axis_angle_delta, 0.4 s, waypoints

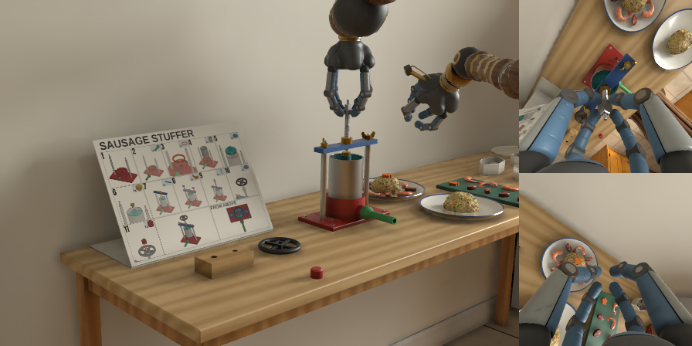R 582 -500 248, 70 -37 -61, -41 -91 8, 28, tips 0 -24 179, 24 0 179, 0 24 179, -23 0 179. L 625 -202 296, -1 0 -100, -27 -96 0, 28, tips 0 23 177, 24 0 177, 1 -24 178, -24 0 177. Base. Camera -421 1427 591, 62 -75 -24, -77 -64 0

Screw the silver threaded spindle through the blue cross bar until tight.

right position: 0.0 0.0 0.0; rotation: -0.99 -0.12 0.04 0.1; gripper: 2.8; thumb: 0.0 0.0 0.0; middle: 0.0 0.0 0.0; ring: 0.0 0.0 0.0
left position: 0.1 0.0 0.0; rotation: 0.73 -0.56 -0.39 0.4; gripper: 2.4; thumb: 0.0 -0.2 0.1; index: -0.2 0.0 0.1; middle: -0.1 0.2 0.1; ring: 0.2 0.0 0.1
base: 0.0 0.0 0.0
